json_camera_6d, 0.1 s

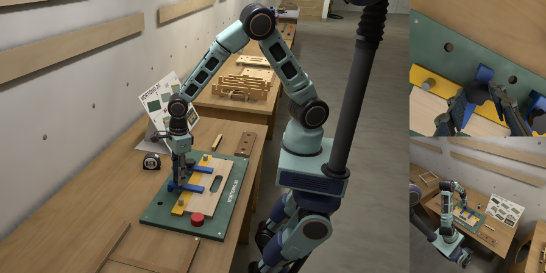R -95 145 1195, -3 88 47, -44 -43 79, 40. Base. Camera 1615, 2 -88 -47
{"arm": {"position": [-0.095, 0.145, 1.195], "rotation": [-0.897, 0.182, -0.402, -0.441, -0.430, 0.788], "gripper": 0.040}, "base": [0.000, 0.000, 0.000]}

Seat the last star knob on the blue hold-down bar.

{"arm": {"position": [-0.094, 0.145, 1.195], "rotation": [-1.000, -0.022, -0.019, -0.006, -0.463, 0.886], "gripper": 0.031}, "base": [0.000, 0.000, 0.000]}
